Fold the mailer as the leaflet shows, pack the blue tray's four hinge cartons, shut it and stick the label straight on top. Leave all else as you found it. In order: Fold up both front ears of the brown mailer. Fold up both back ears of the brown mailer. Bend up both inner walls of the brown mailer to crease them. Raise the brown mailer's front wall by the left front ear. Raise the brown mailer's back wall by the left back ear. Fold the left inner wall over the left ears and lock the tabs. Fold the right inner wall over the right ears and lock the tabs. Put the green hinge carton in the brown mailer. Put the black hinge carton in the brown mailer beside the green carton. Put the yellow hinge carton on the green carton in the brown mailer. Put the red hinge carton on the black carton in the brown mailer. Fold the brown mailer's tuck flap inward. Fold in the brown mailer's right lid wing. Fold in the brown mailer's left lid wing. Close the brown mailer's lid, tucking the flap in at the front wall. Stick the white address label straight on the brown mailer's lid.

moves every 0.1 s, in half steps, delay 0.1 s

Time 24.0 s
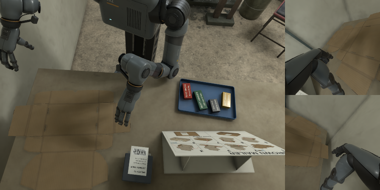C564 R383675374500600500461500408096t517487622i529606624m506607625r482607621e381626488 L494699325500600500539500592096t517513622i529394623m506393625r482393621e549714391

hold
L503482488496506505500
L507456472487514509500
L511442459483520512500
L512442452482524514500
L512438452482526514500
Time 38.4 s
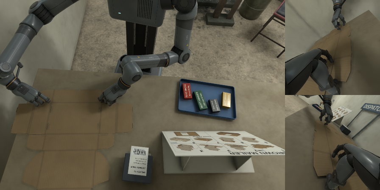C564 R386729349510599494585488449035t517511612i527581613m506544575r487541566e386675445 L475728350489599493583513555035t516490612i527419613m506456575r487460567e569713417

R553498537499510497500 L541500511500508500500
R558500541501510498500 L545498513501508503500t504496499
R560498542501510498500t504505498 L547498514501510503500t504496499
R562498543499510497500 L547498514500510500500
R562498541499512497500e491482560 L547500514500510500500
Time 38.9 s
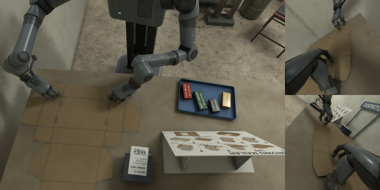C564 R399728359510599493581488442035t517511612i527581613m506544575r487541566e383674462 L488729353489599494587513547034t517489612i527419613m506456575r487460567e581712421

R562500543499512497500 L546500515501510503500
R562498543499510497500 L544500514501510503500t504495499
R559498539501510498500t503505498 L542500514500508500500
R554498535501510498500t503505499 L539500512500508500500
R550498531499510497500 L532500511501506503500t504495499e524492520
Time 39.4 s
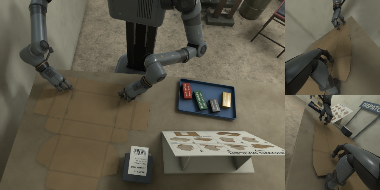C564 R413729370509599492575488435035t517511611i527581613m506544575r487541566e382669475 L501729356489599494591512539035t517489611i527419613m506456575r487460567e592709425

R545498526499508497500t503505499 L527500509501506503500e518494518
R537498520t503506499 L521500508
R527498513501504498500 L513500506502502501500
R518498509 L505500504502502501500
R512494503 L498496504
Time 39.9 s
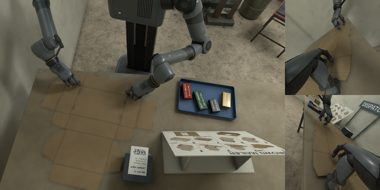C564 R421728376509599492572488432035t517511612i527581613m506544575r487541566e382666480 L508729358488599495593512535034t517489611i527419613m506456575r487460567e596707428

R509488500 L494488504
R510478498 L492478503
R512470497t504507498 L489470504
R517464497 L482464505t504494499
R524462496 L475460506
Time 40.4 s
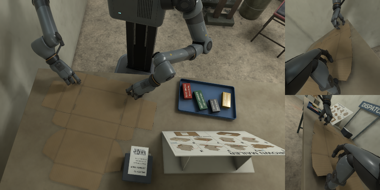C564 R422723376509599492572488432035t517511612i527581613m506544575r487541566e381663480 L508724358489599495593512534035t517489612i527419613m506456575r487460567e596706425

R533460496 L468458507
R539464492499502497500 L458462509500498504500t505493499
R547472489496502494500 L450468512499498506500
R550476488492504489500t503505500 L447474512497498512500
R552486489485508484500t502504501 L443486513493492519500
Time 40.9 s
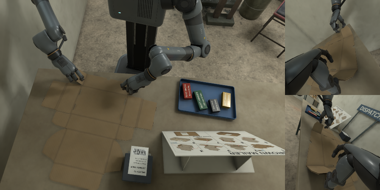C564 R431713374510599490571485431031t519514609i527581613m506544575r487541566e381662478 L499713360487599494593514534033t518487610i527419613m506456575r487460567e591707419

R547496489481514480500t501501502e512526521 L446500512490486526500t502496501
R544506492477516478500t499499502 L455506511488484530500t500499501
R539516497476514480500t499498502 L465516512486486529500t499501501
R537522498476514482500t498498501 L468522511484486528500t498502501
R532526498474516481500t498497501 L471526510484484528500t498502501
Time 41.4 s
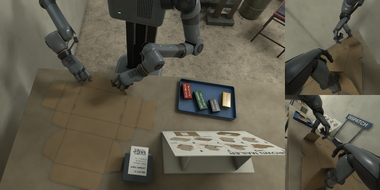C564 R443714371525592470558461428031t519515612i527581613m506544575r487541566e386673486 L486714362465592482582539542030t520484611i527419613m506456575r487460567e585713436

R525532499474516481500 L478530509483484530500t498503501
R517536502476514484500t499497500 L485534508486486524500
R513538500t499497500 L488538506491492514500t499503500
R508534497 L492534503t499503500
R504520497 L496520498t499503500
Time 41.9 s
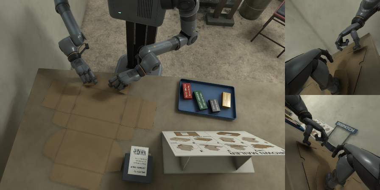C564 R448721371532582452545442432033t518513612i527581613m506544575r487541566e395685493 L481721364451581468568558545032t518487612i527419613m506456575r487460567e581714451

Lt499503500
R500506500501500498500t500498500
Rt500497500
Lt499504501
Rt500496500
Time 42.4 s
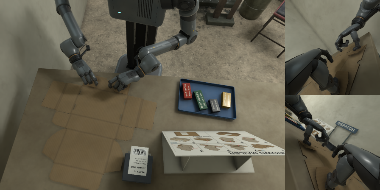C564 R449723370532582452544442431033t517513611i527581613m506544575r487541566e396685493 L481723364451581468568558545033t517487611i527419613m506456575r487460567e581714452

R501506498500500500500 Lt499505501
Rt501496500
Rt501496501
L501510498t499505500
R494488499504498502500 L504494497502502496500
R483450498512494508500 L514454494509506486500t499506500e507504457
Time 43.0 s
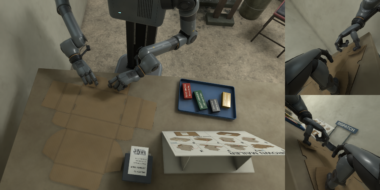C564 R449723370532582452545443431034t517512611i527581613m506544575r487541566e396686493 L481723364452582468568558545033t517487612i527419613m506456575r487460567e581715452

R470416499520490514500 L527416486512512479500e516500417
R456412499524486518500t500501500 L541412480514514476500t500499500
R446426487524484518500t500502500e441390447 L548430465516516472500t501497500
R438452463524484518500 L547454438516516472500t501496500
R429472439523486518500 L542472413513514473500
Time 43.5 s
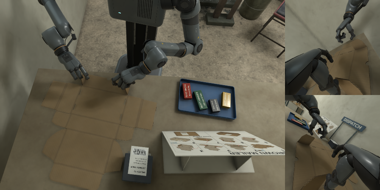C564 R436704368522594474561466428035t518510612i527581613m506544575r487541566e381663480 L492704356470594485585534541035t517490612i527419613m506456575r487460567e587710423

R428488423519488516500 L532490400511512477500e493460390
R433500417515490514500 L528500396510510480500e485460406
R440508413512492512500 L523510398508508484500e483460421
R446514410510494511500 L518516398504506487500e477460431
R452524410507496508500 L511526399502504492500
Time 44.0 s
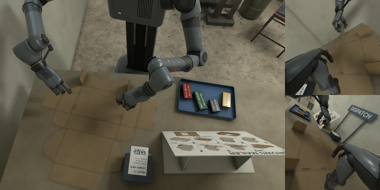C564 R419704349512599489570483430035t518511612i527581613m506544575r487541566e380664459 L499704332485599494592516535034t517488612i527419613m506456575r487460567e584701402

R457532410 L506532399500502496500
R461540410501500503500 L500542402499500497500
R468548418499500502500 L497550414
R477560433 L497562432
R485566457 L497568456
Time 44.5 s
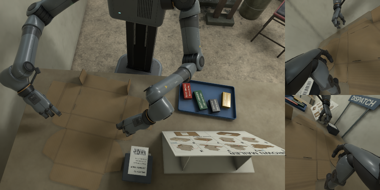C564 R408716324510599492571487431035t518511612i527581613m506544575r487541566e391672430 L500716305488599496593513534034t517488612i527419613m506456575r487460567e574692387

R493562481 L498564481
R498546495 L496546498498500499500
R499524502 L498524504
hold
R500500500499500502500
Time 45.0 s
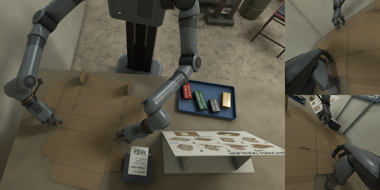C564 R407726322510599492571487431035t518511612i527581613m506544575r487541566e394675427 L499726302488599496593513534034t517488612i527419613m506456575r487460567e571693387

hold
R503504499 L500504500
R503514499 L498516499
R501522498 L498522499
R501516498 L498516499
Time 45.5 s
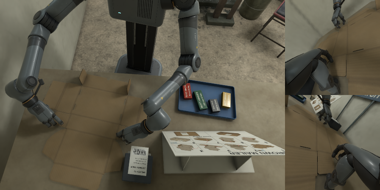C564 R408728321509599491571487431035t518511612i527581613m506544575r487541566e395676427 L499728302488599495593513534034t517488611i527419613m506456575r487460567e571694387

R501508498
Rt500501500 L500508500
L500506500
Lt500501501
Rt499501500
hold
Lt500501502
R502504496 L498506499
R506502496 L494502499t500502502
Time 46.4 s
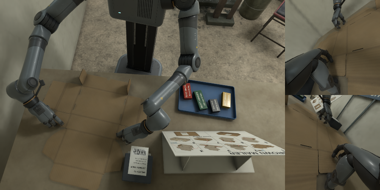C564 R408729321509599491571488431034t517512611i527581613m506544575r487541566e395677427 L499728302488599495593513534034t517488611i527419613m506456575r487460567e571694387

R511500496 L489502499
R511500496 L487504500
R510500498 L486504502t500499500
R512502497 L488504503502500501500
R512502497500498500500 L488504503t500498500
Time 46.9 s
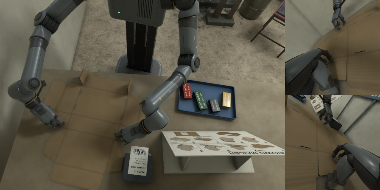C564 R410729321509599491571488431034t516511612i527581613m506544575r487541566e396677427 L497728302489599495593512534036t516490612i527419613m506456575r487460567e570693387

R515502496t501500500 L483504503t501498500
R498502499500500500500t502501500 L501502498500500500500t502497499
Rt503503499 L504504497t503495499
Rt503503499 Lt503496498
Rt502502500 Lt502497499
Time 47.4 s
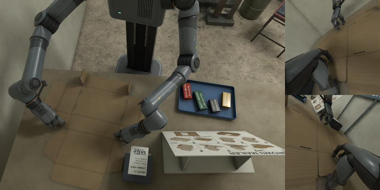C564 R410729321509599492572488431035t516511612i527581613m506544575r487541566e396677427 L497728302490599496593511534035t517489612i527419613m506456575r487460567e569693386

Lt502497499
hold
Rt503502500 Lt502497499
R505496498499500497500 L494496504500500504500
R507490499 L491490505
R510480498 L489480504
R512472499t503503499 L489470504499500502500
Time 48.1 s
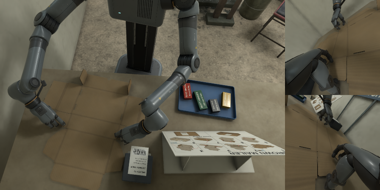C564 R410728321509599492572488431036t517510612i527581613m506544575r487541566e395676427 L497727302488599496593512534035t516489612i527419613m506456575r487460567e570693386

R517464497t503504498 L485464504t503496499
R522460495t503505498 L478460505
R530458492 L470458508
R537462491t503506498 L463460509t504495499
R545470489498502495500 L453466511499500506500
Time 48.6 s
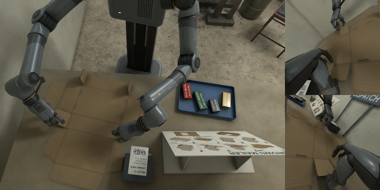C564 R413718320509599491572488431036t517510612i527581613m506544575r487541566e394674427 L494718303488599495593513534035t516490612i527419613m506456575r487460567e569691385

R553478488495502491500 L446474512497498510500t505495499
R554484488488506488500 L444482511495494515500
R553496488482512482500 L444494511493488523500
R545508490479514479500t501501501 L451508510491486529500t501499501
R538514494477514478500t500500501 L461512512486486529500t500500501
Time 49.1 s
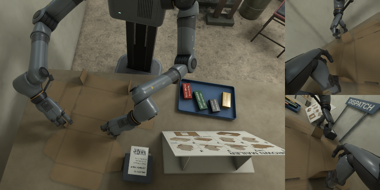C564 R426712317516597483567477430031t519515610i527581613m506544575r487541566e394677429 L481711306478597491590523537031t520485610i527419613m506456575r487460567e565693386

R537520498476516480500t500499501 L467518513484484528500t499501501
R535524497475516479500t499498501 L468522511485484531500t499501501
R528530498475516479500t499498501e514544540 L473528509485484531500t499502501
R520536501476516482500t499498501 L480534508484484528500t499502501
R513536502483510490500t499498501 L488538507488490516500t498502501
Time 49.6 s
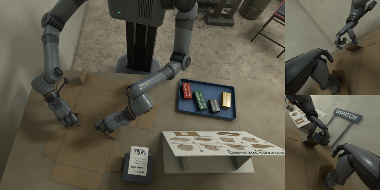C564 R436718315531585457548447430033t518513611i527581613m506544575r487541566e398690440 L471717308454585473572553544032t519487612i527419613m506456575r487460567e562707403

R511538501 L491538505
R505526498t499498500 L496526500t498502500
R503512499500500500500t499498500 L498512499t499502500
R501508498
Rt500497500
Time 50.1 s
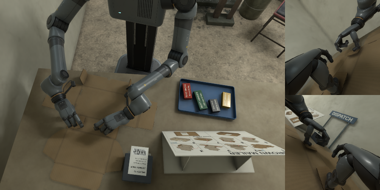C564 R438723315532582452544442431033t517513612i527581613m506544575r487541566e400693441 L469722309451581468568558544033t517487612i527419613m506456575r487460567e561709405

Lt500503500
R498504499 L502502496t500504500
R489468499508496506500t500497501 L510466494506504492500
R475424501518490513500t499497501 L523424489511510481500t500504500
R457404506523486518500 L541406489515514474500t500501500
R444416515526484519500t500501500 L561416489517516470500t500499500
